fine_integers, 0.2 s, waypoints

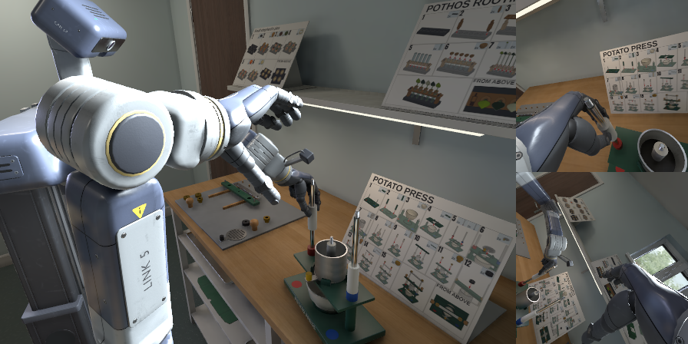R 321 -361 539, 67 23 -71, 36 73 58, 96, tips 15 -12 123, 21 106 124, 4 106 125, -13 107 122, -28 104 102. L 528 -31 254, 22 -22 -95, -76 -66 -2, 17, tips 15 -31 124, 24 -63 125, 6 -61 125, -10 -43 56, -22 -42 51. Base. Camera 192 -739 675, 25 90 -37, 96 -28 -6
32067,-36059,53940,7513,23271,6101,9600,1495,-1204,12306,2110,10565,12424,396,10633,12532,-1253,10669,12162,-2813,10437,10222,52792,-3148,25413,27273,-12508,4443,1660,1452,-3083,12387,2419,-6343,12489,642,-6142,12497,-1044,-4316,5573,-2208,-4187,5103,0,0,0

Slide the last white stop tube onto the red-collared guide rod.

32068,-36049,53878,7508,23265,6088,9600,1492,-1200,12307,2112,10562,12425,393,10631,12533,-1256,10666,12164,-2815,10434,10224,52771,-3122,21580,27266,-12505,4444,197,1565,-4063,12108,2313,-5781,12329,630,-5710,12313,-1067,-4348,5552,-2168,-4183,5101,-6,0,1
